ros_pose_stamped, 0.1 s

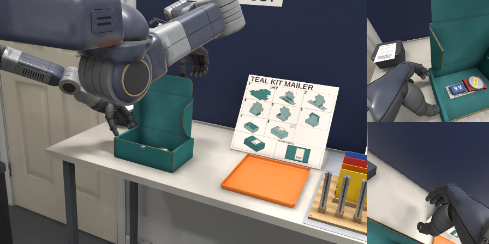R 681 -67 1059, 0 0 -100, 100 -2 0, 55, tips 15 12 124, 21 82 126, 4 82 125, -12 83 122, -28 84 109. L 544 103 876, 1 -52 -85, -100 -6 3, 73, tips 13 -3 124, 24 -91 125, 6 -91 125, -10 -40 66, -21 -39 60. Base. Camera -469 -616 1344, 85 41 -33, 45 -89 5
right_pose: {position: {x: 0.6810, y: -0.0665, z: 1.0586}, orientation: {x: 0.715, y: 0.699, z: 0.003, w: 0.001}}
right_gripper: {position: 0.0552}
right_thumb: {thumb_x: 0.0152, thumb_y: 0.0118, thumb_z: 0.1245}
right_index: {index_x: 0.0209, index_y: 0.0821, index_z: 0.1256}
right_middle: {middle_x: 0.0043, middle_y: 0.0820, middle_z: 0.1252}
right_ring: {ring_x: -0.0120, ring_y: 0.0828, ring_z: 0.1219}
right_little: {little_x: -0.0277, little_y: 0.0844, little_z: 0.1094}
left_pose: {position: {x: 0.5444, y: 0.1030, z: 0.8760}, orientation: {x: 0.702, y: -0.659, z: 0.187, w: 0.195}}
left_gripper: {position: 0.0732}
left_thumb: {thumb_x: 0.0134, thumb_y: -0.0029, thumb_z: 0.1240}
left_index: {index_x: 0.0240, index_y: -0.0911, index_z: 0.1253}
left_middle: {middle_x: 0.0062, middle_y: -0.0911, middle_z: 0.1251}
left_ring: {ring_x: -0.0099, ring_y: -0.0401, ring_z: 0.0665}
left_little: {little_x: -0.0209, little_y: -0.0389, little_z: 0.0597}
base: {forward: 0.0000, left: 0.0000, turn_left: 0.000}

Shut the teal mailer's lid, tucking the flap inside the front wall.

right_pose: {position: {x: 0.6814, y: -0.0666, z: 1.0583}, orientation: {x: 0.715, y: 0.699, z: 0.003, w: 0.001}}
right_gripper: {position: 0.0554}
right_thumb: {thumb_x: 0.0148, thumb_y: 0.0119, thumb_z: 0.1245}
right_index: {index_x: 0.0209, index_y: 0.0820, index_z: 0.1256}
right_ring: {ring_x: -0.0120, ring_y: 0.0827, ring_z: 0.1219}
left_pose: {position: {x: 0.5436, y: 0.1017, z: 0.8847}, orientation: {x: 0.713, y: -0.648, z: 0.186, w: 0.195}}
left_gripper: {position: 0.0737}
left_thumb: {thumb_x: 0.0143, thumb_y: -0.0025, thumb_z: 0.1238}
left_index: {index_x: 0.0234, index_y: -0.0912, index_z: 0.1254}
left_middle: {middle_x: 0.0062, middle_y: -0.0909, middle_z: 0.1251}
left_ring: {ring_x: -0.0107, ring_y: -0.0402, ring_z: 0.0660}
left_little: {little_x: -0.0205, little_y: -0.0389, little_z: 0.0597}
base: {forward: 0.0000, left: -0.0001, turn_left: 0.000}
